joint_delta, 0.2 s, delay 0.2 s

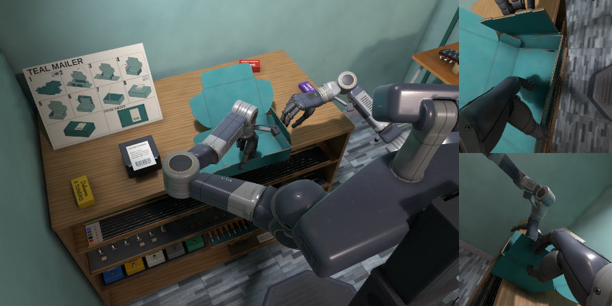R joints 35 54 -49 78 105 -80 -61, 511 -53 948, 2 55 -84, 4 83 55, 29, tips 15 25 124, 24 69 126, 6 69 126, -10 40 66, -21 39 60. L joints 37 91 -94 90 88 -72 9, 480 128 869, -27 28 -92, -66 64 39, 96, tips 16 8 123, 24 -106 124, 6 -107 125, -10 -40 66, -22 -39 60. Torso joints 499. Base. Camera -250 533 1839, 60 -28 -75, -41 -91 1

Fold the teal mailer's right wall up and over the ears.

R459513461499429528534501t500500500i500500500m500501500r500500500l500501500 L492496494487505493490499t500500501i500500500m500488498r500500500l500500500 B500500500
